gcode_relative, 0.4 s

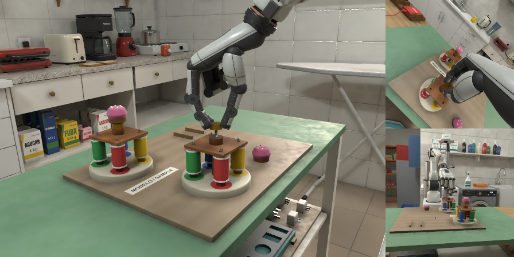R 506 94 155, -1 1 -100, 96 26 -1, 17, tips 21 45 177, 34 82 178, 9 84 178, -15 61 79, -31 60 72. Camera 157 641 339, 57 -76 -30, -81 -59 -2

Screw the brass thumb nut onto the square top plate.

G91 G1 X-0.3 Y0.6 Z-5.5 A-0.4 B-0.6 C0.0 S2.4
